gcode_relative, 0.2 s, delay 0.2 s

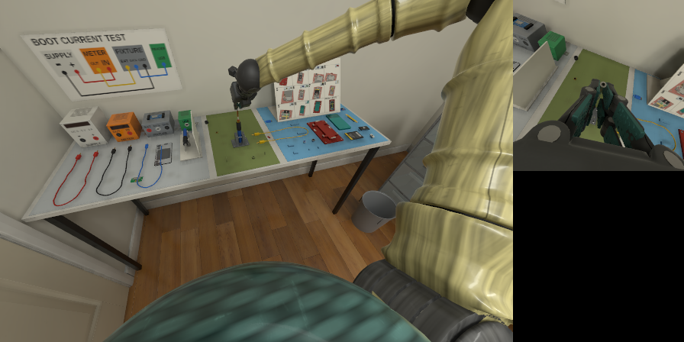R 828 -171 1026, 74 4 -67, 6 -100 0, 8. Base. Camera 126 -25 1371, 65 -21 -73, -31 -95 0

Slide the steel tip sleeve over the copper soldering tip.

G91 G1 X-0.5 Y0.4 Z-5.0 A0.0 B0.0 C0.0 S0.0
